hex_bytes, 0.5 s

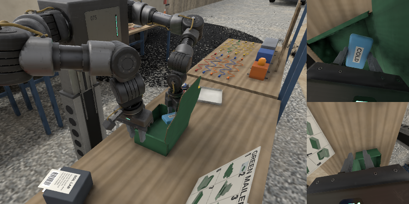R -44 456 499, 9 98 17, -87 0 49, 30. L 109 596 794, -1 100 0, 42 0 -91, 57. Base. Camera 1483, 1 54 84, 100 -2 0

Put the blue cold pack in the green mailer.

800800800800800800BA78077FCAA680E80D80B946800800800
